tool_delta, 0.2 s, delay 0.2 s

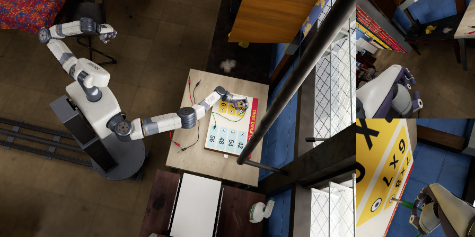R 478 1573 738, 55 41 -73, 80 0 60, 0, tips 18 36 107, 19 53 108, 7 44 65, -10 42 57, -21 41 52. L -386 1390 1135, 0 100 0, -71 0 -70, 7, tips 17 -31 106, 18 -63 108, 6 -43 74, -10 -41 66, -22 -39 60. Base. Camera 1682, 3 92 40, 100 -3 0

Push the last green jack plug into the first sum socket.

R512495497500504499501t500504498i500497498m500500500r500500500l500500500 L500500500500500500501t500500500i500500500m500500500l500500500 B500500500
